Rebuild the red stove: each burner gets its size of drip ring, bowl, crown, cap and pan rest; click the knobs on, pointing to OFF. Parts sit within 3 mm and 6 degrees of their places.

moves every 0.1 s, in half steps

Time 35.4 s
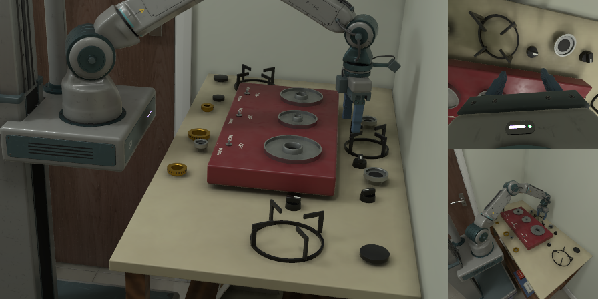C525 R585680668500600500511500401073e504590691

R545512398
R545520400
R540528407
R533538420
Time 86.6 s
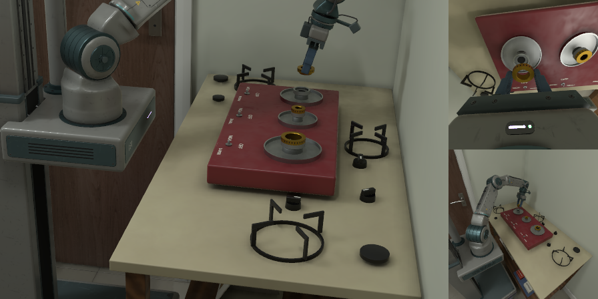C525 R560667735475597503485500401046e490589723

hold
R502502500
hold
hold
hold
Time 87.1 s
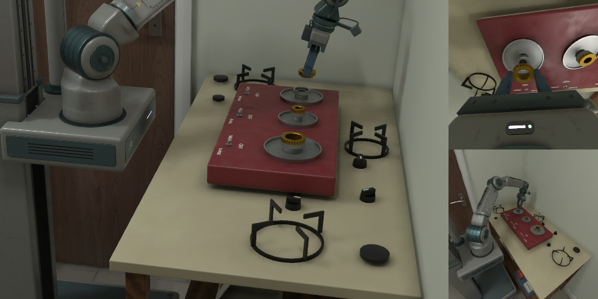C525 R561669735476597504485500401046e491590723

R494516501
R490532501
R488544501
R488544501
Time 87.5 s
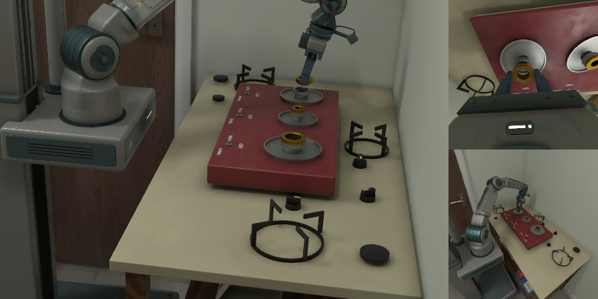C525 R559676736476597504485500401046e491591724

R492538501
R496526500
R500512498
R500504498
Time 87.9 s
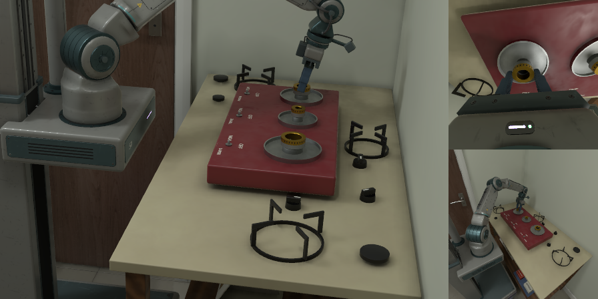C525 R559680736476597504485500401046e491592725

hold
hold
R500502500500500500512
hold
hold
